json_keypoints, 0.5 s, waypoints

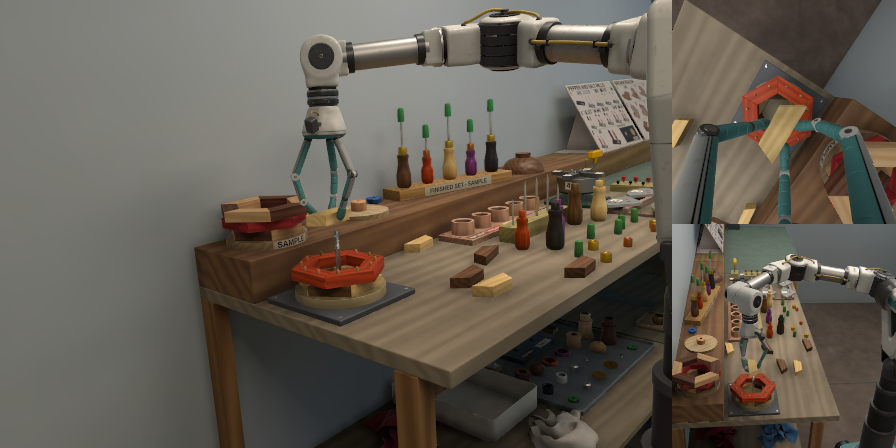R 642 -33 174, 0 5 -100, 99 -10 -1, 37, tips 0 -30 199, 19 12 199, -19 12 199. Base. Camera -88 832 403, 62 -75 -22, -78 -62 -7
{"arm": {"points": [643.0, -39.0, 293.7, 613.9, -29.7, 174.1, 671.0, -35.7, 173.6], "thumb": [0.0, -30.4, 199.3], "index": [19.4, 11.8, 198.5], "middle": [-18.7, 12.1, 198.7]}, "base": [0.0, 0.0, 0.000]}

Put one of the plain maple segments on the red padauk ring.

{"arm": {"points": [708.9, -51.9, 233.2, 688.8, -43.3, 113.3, 730.9, -48.4, 113.4], "thumb": [0.0, -20.8, 197.0], "index": [18.6, 5.3, 197.5], "middle": [-17.3, 4.7, 197.6]}, "base": [0.0, -0.1, 0.000]}
